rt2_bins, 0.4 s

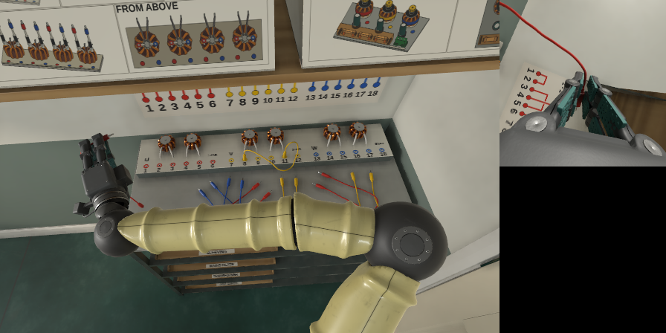R 626 203 433, 78 63 -1, -6 9 99, 10. Base. Camera 302 -233 965, 53 13 -84, 20 -98 -3

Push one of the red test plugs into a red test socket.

0 128 128 128 128 128 128 240 128 128 128
